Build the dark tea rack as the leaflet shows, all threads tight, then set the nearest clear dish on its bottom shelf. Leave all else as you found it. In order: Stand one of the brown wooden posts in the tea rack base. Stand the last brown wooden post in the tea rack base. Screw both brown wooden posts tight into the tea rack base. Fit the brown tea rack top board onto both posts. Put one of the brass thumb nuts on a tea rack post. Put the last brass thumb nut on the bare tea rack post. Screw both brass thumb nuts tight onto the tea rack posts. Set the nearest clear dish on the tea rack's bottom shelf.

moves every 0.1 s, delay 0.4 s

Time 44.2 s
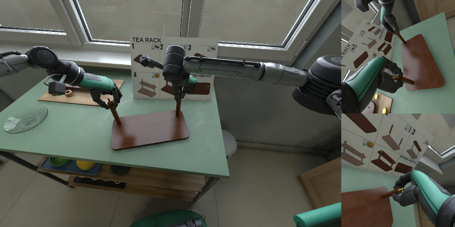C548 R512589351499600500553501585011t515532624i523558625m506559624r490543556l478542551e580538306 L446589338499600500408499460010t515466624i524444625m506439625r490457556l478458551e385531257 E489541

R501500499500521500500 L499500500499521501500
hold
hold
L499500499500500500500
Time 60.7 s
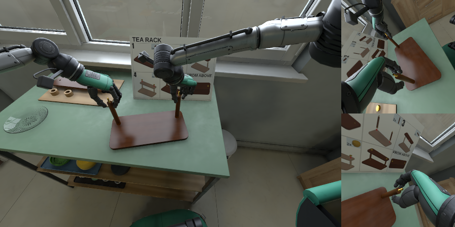C548 R511589350500600499557500582024t515526624i524566625m506565625r490541557l478541552e573511305 L444589339498600499406498465024t515472624i525433626m507434625r490458557l478459551e386531259 E489541

R502500501500460500500r500500502 L501500499500459499500l500500502e503497504
R501500500500459501500r500500502e523504486 L501499500500458499500r500500502l500500501
R501500501499459501500r500500502l500501501 L501499501501458500500r500499502
R501499501499459501500 L502499500501459500500
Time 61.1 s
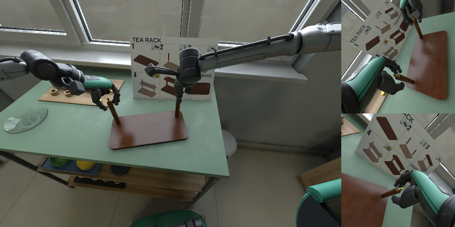C548 R511589350501600500506500600026t515526624i524567625m506567626r490540562l479539556e587511299 L445589339499600499438499421028t515474625i524432625m507432625r490460562l479460557e382523252 E489541

R501500502499461501500e510515497 L501501500500460500500
R500499502500463501500l500500501e508528500 L501500500499461500500
R500500502500461501500e505537504 L501500500499460500500
R500501501499457501500e496541509 L501501500499457500500
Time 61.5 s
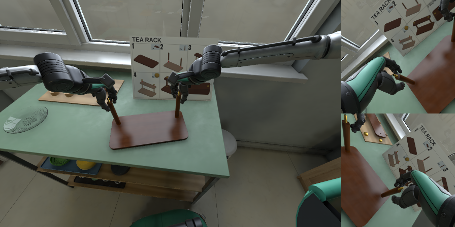C548 R511589350501600500444501583026t515526624i524567625m506567626r490540565l479539559e597513294 L445589339500600500498500400027t515474625i524433625m507433625r490461565l478461559e384521255 E489541

R500500501499454501500 L501501500499454501500
R500500500499449500500 L501500500498449500500e536504531
R499500500500445500500 L501501499498445500500e539507530
R498500500500442500500 L501501499498442500500e543498527
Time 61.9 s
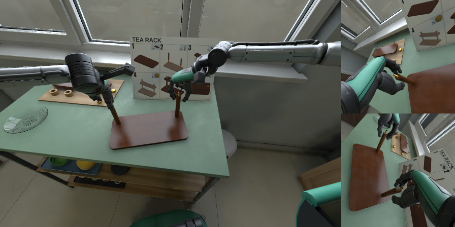C548 R512589350501600500409501542026t515526624i524567625m506567626r490540566l479539560e600522294 L445589339501600500551500414027t515474625i524433625m507433625r490460566l478461559e392521264 E489541

R498499501500442500500 L501501499498442500500e547485523
R498500500499451500500 L501500500499451500500e541482516
R499500499499464499500 L501499500499463500500e532488511
R500499499500479499500 L501499499499479500500
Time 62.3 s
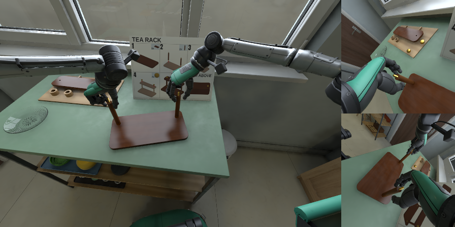C548 R512589350501600500404501473026t515526624i524567625m506567626r490540566l479539560e590532301 L445589339501600501595500467027t515474625i524433625m507433625r490460566l478461559e405522276 E489541

hold
hold
R500500500
Rt500502500i500498500m500497500 Lt500497500i500502500m500502500
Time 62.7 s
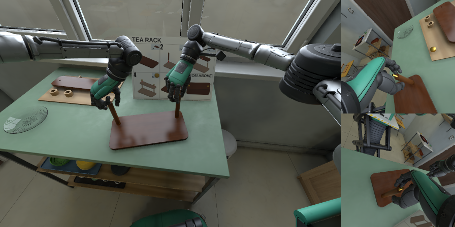C548 R511589351499600499438499422026t515526624i524567625m506567626r490540566l479539560e572533308 L445589339500600500596500530027t515474625i524433625m507433625r490460566l478461559e421517283 E489541

Rt500505500i500495500m500494500 L500499499t500494500i500505500m500505500
R499500500501500499500
R499501500t500505500i500495500m500494500 L500499499t500495500i500505500m500505500
Rt500504500i500495500m500494500 L501500499t500495500i500505500m500505500
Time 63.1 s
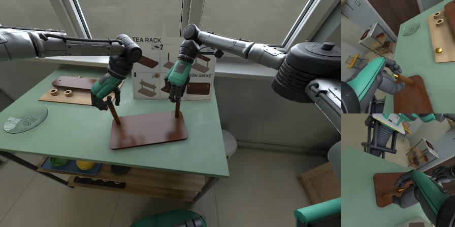C548 R511589351500600499448499415026t515526624i524567625m506567626r490540566l479539560e569533309 L445589339500600500591501541027t515474625i524433625m507433625r490460566l478461559e422517284 E489541

Rt500504500i499500500m500499499 L501500499t500495500i500505500m500505500
R500500500t499500500i499499500m500498499 Lt500500499i499500500m500505500
Rt500505498i499496499m500496498l500500499 Lt500496498i499503499m500501499
Rt501510497i499493498m500493498r500500497l500500497 Lt501490497i498506498m500503498r500500498l501500499
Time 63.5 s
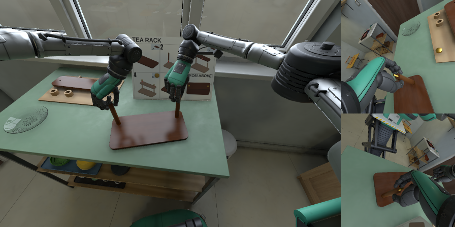C548 R511589351500600500448500415015t515531624i524562626m506561626r490540566l479539560e569533309 L445589339500600500591500541015t515468625i524438625m506438625r490460566l478461559e422517284 E489541

Rt501515495i499491497m500492497l501500497 Lt501488497i499507498r500500497l501500497
R500499500500502500500r500500497 L500499500500501500500m499504498
R500499500500511500500r500500497l501501497 L500499499500510500500r500500497
R501499500500522500500 L500499499500523500500r500500497l501500498
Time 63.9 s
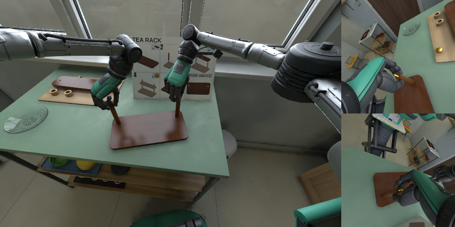C548 R511589351501600500448501415012t515532624i524561626m506559625r490540566l479539559e569533309 L445589339500600500591500541013t515467624i524438626m507441625r490460566l478461559e422517284 E489541

R502499499501538500500r500500497 L500499499500538500500m500503499l501499498e482484489
R502499499501550500500t502514496r500501497l500500498 L500499499500550500500i499508498r500500497l500500498
R502499499501557501500e553494476 L500499499500557500500t501488496i498508497m500504498l500500498e468482478
R502499500500558501500t503514496r500501497l500500498 L500499499501558500500t501487496i498509497r500499497l500500498
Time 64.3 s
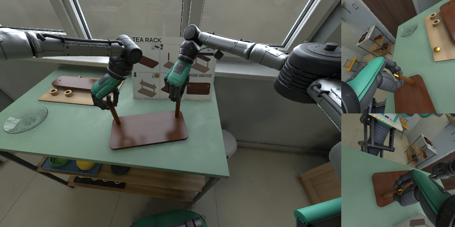C548 R511589351501600500440501420010t515533624i525560625m506558625r490540561l479540556e571534308 L446589339500600499595500532011t515466624i524439626m506441625r490460562l479460556e422517283 E489541

R501499499501555501500 L500499499501554500500t501486496m500505498l500499498e466488473
R500500499501551501500 L500500499500549500500i498510497r500499498l500499498
R500499498501547501500r500501499l500501499e519484485 L500499499500546500500r500499498
R500499499501544501500 L500499500500544499500l500499499
